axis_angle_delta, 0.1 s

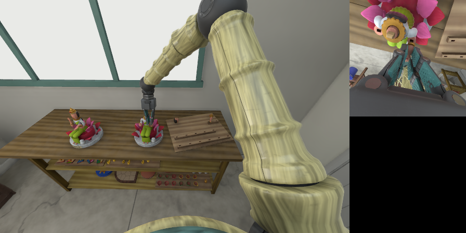R 768 -79 188, -22 10 -97, -38 -92 -1, 12. Base. Head -19 38. Camera 132 -28 702, 75 -25 -61, -32 -95 0

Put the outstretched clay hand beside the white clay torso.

position: 0.1 -0.2 -0.5; gripper: 0.0
